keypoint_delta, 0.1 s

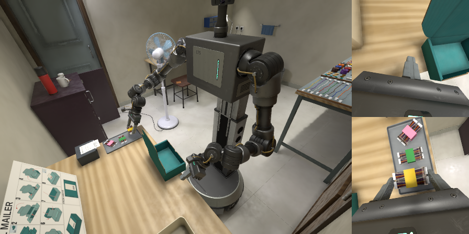R -378 709 850, -40 87 -29, -56 1 83, 87. L -21 700 440, -69 72 -11, -15 0 99, 0. Base. Camera 1584, -5 60 80, 100 8 0

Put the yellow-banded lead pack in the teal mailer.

R527462484516489486507504467 L500500500500500504501500495 B500500500
